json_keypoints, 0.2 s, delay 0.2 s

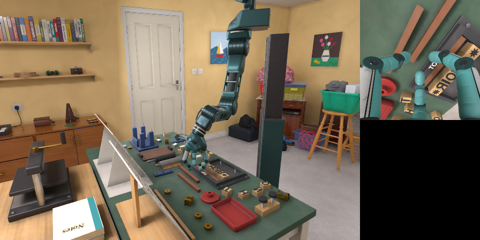R 239 454 72, 5 -9 -100, -68 -73 3, 36, tips 0 -27 152, 23 13 152, -23 13 152. Base. Camera 52 1331 526, 27 -93 -26, -96 -27 -3
{"arm": {"points": [232.3, 464.3, 191.5, 257.8, 474.7, 71.3, 219.2, 433.5, 72.8], "thumb": [0.0, -26.7, 152.2], "index": [22.9, 13.2, 152.5], "middle": [-22.9, 13.2, 152.3]}, "base": [0.0, 0.0, 0.000]}

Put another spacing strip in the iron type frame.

{"arm": {"points": [260.6, 481.2, 175.3, 280.4, 501.6, 55.3, 241.1, 461.1, 55.2], "thumb": [0.0, -26.9, 152.3], "index": [23.3, 13.6, 152.6], "middle": [-23.3, 13.7, 152.5]}, "base": [0.1, 0.0, -0.001]}
